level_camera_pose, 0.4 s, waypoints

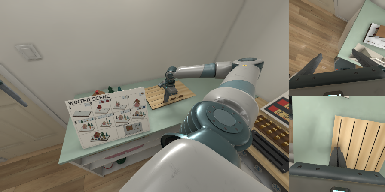R 178 595 556, 0 100 0, -38 0 93, 2. L -571 323 228, 0 100 -1, 61 1 79, 128. Base. Head -47 44. Camera 631, 0 70 72, 100 0 0
R544649389500600500462500593002 L357581307500600499561501579128 B500500500 E500500

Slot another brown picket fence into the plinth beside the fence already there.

R544642389500600500462500593000 E501500
